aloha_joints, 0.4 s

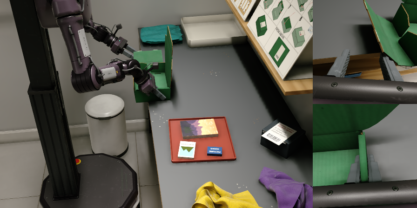R joints 9 25 -75 91 40 -51 43, 403 -53 823, 63 0 -77, -1 -100 -1, 9. L joints 1 68 -91 94 54 2 65, 300 303 848, 81 -29 -51, -27 -95 12, 54. Torso joints 889. Base. Camera 277 -1600 1870, 5 82 -57, 100 -9 -4
[0.014, 1.182, -1.584, 1.649, 0.942, 0.029, 1.143, 0.49, 0.152, 0.442, -1.317, 1.582, 0.695, -0.898, 0.758, 0.08, 0.889, 0.000, 0.000, 0.000]

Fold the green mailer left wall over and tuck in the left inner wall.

[0.154, 1.368, -1.572, 1.834, 0.646, 0.167, 1.103, 0.49, 0.159, 0.420, -1.344, 1.533, 0.727, -0.873, 0.750, 0.06, 0.889, 0.000, 0.000, 0.000]
